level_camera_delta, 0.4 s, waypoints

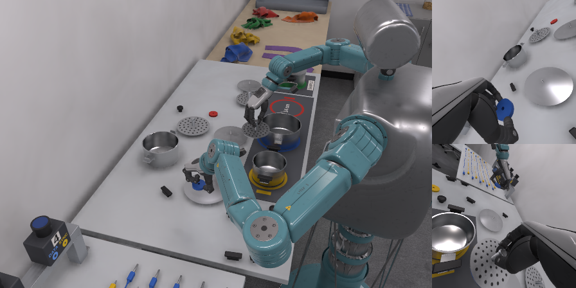R 149 780 1176, 0 100 0, -87 0 -49, 3, tips 14 36 124, 22 58 126, 4 51 124. L -54 798 843, 0 100 0, 78 0 -62, 22, tips 16 -21 106, 17 -72 107, 6 -44 67. Base. Camera 1796, 0 60 80, 100 0 0

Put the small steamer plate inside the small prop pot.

R542517381500472500497t504514495i498486494m501500500 L513489498500496500496t500498499i500504499m500500500
